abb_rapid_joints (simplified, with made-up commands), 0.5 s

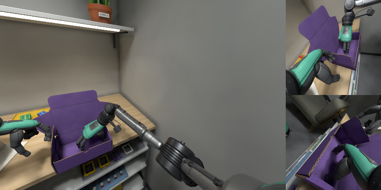R joints 63 9 -40 57 71 -79 -78, 609 -8 17, 21 6 -98, -18 98 2, 83, tips 15 -2 124, 24 97 125, 6 96 125, -10 40 66, -22 39 60. L joints 69 50 -52 93 84 -68 -3, 571 171 128, -10 -14 -99, -77 64 -1, 53, tips 15 -14 124, 24 -82 126, 6 -81 125, -10 -40 66, -22 -39 59. Torso joints 226. Base. Head -26 17. Camera 149 -41 491, 81 -42 -41, -43 -90 6
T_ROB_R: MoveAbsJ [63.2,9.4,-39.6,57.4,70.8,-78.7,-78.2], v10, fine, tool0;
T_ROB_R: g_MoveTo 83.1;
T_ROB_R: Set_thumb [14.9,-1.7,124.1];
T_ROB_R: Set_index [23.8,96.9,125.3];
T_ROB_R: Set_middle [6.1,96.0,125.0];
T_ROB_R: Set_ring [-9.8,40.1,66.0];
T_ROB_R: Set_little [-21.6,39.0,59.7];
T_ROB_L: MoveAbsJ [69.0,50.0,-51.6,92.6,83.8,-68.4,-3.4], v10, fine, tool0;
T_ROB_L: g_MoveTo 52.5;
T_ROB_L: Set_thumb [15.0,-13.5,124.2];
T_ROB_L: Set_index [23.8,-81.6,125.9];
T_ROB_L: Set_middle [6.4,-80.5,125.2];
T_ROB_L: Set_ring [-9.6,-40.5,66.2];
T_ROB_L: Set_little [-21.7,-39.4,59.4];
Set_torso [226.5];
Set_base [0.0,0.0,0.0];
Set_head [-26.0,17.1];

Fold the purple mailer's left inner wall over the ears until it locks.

T_ROB_R: MoveAbsJ [63.3,9.2,-40.4,56.4,69.7,-78.3,-78.3], v20, fine, tool0;
T_ROB_R: g_MoveTo 68.0;
T_ROB_R: Set_thumb [16.0,-1.8,124.6];
T_ROB_R: Set_index [23.7,85.0,126.4];
T_ROB_R: Set_middle [6.1,96.6,125.0];
T_ROB_R: Set_ring [-9.9,39.5,66.1];
T_ROB_R: Set_little [-21.2,39.0,60.4];
T_ROB_L: MoveAbsJ [71.7,41.8,-53.2,84.4,86.9,-73.0,-30.2], v80, fine, tool0;
T_ROB_L: g_MoveTo 53.2;
T_ROB_L: Set_thumb [15.4,-13.0,124.3];
T_ROB_L: Set_index [24.1,-82.2,125.8];
T_ROB_L: Set_middle [6.3,-80.8,124.8];
T_ROB_L: Set_ring [-9.6,-40.5,66.5];
T_ROB_L: Set_little [-21.5,-39.0,59.4];
